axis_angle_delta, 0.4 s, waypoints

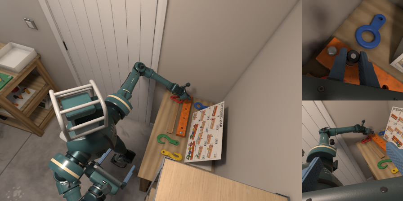R 287 -81 1345, -1 98 -20, 98 -3 -18, 110. L 398 695 935, 59 44 -68, 60 -80 -1, 21. Base. Camera 440 -205 2063, -22 52 -83, 87 48 7

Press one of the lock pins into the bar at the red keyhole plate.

right position: 0.0 0.0 0.0
left position: 0.0 -0.2 -0.6; rotation: -0.81 0.58 -0.10 0.6; gripper: 0.0
base: 0.0 0.0 0.0
